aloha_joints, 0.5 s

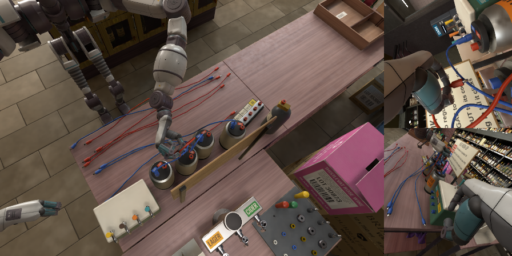R joints 125 49 -97 50 142 -71 -73, 909 -416 263, 10 22 -97, 40 88 24, 10, tips 24 36 133, 26 80 135, 8 54 93. L joints 130 36 -115 89 -21 -32 47, 1023 114 317, 96 25 -12, -26 95 -15, 0, tips 25 -47 133, 29 -64 135, 8 -56 78. Torso joints 414. Base. Camera 1241 -34 1184, -30 27 -91, 58 81 4
[2.275, 0.632, -2.012, 1.547, -0.369, -0.552, 0.815, 0.00, 0.025, -0.047, 0.133, 0.029, -0.064, 0.135, 0.008, -0.056, 0.078, 2.176, 0.853, -1.688, 0.877, 2.481, -1.233, -1.269, 0.09, 0.024, 0.036, 0.133, 0.026, 0.080, 0.135, 0.008, 0.054, 0.093, 0.414, 0.000, 0.000, 0.000]

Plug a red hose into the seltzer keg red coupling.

[2.249, 0.680, -2.004, 1.501, -0.447, -0.464, 0.843, 0.00, 0.026, -0.057, 0.129, 0.030, -0.056, 0.130, 0.008, -0.056, 0.079, 2.179, 0.853, -1.687, 0.877, 2.481, -1.235, -1.268, 0.09, 0.024, 0.037, 0.133, 0.026, 0.081, 0.135, 0.008, 0.054, 0.093, 0.413, 0.000, 0.000, 0.000]
